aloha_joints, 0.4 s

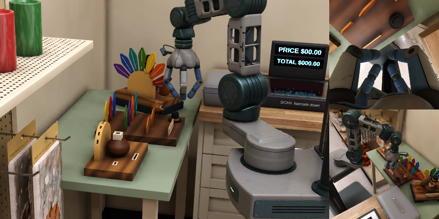R joints 70 -13 -3 118 -1 68 128, 271 -388 154, -4 6 -100, -100 7 4, 29, tips 0 -24 157, 24 0 157, 0 24 157, -24 0 157. Torso joints 582. Camera 461 1396 721, -7 -94 -33, -100 6 4
[1.222, -0.229, -0.044, 2.065, -0.015, 1.195, 2.232, 0.18, 0.000, -0.024, 0.157, 0.024, 0.000, 0.157, 0.000, 0.024, 0.157, -0.024, 0.000, 0.157, 0.582]

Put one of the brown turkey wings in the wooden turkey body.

[1.146, -0.294, 0.164, 1.969, -0.138, 1.062, 1.964, 0.18, 0.000, -0.024, 0.157, 0.024, 0.000, 0.157, 0.000, 0.024, 0.158, -0.024, 0.000, 0.157, 0.582]
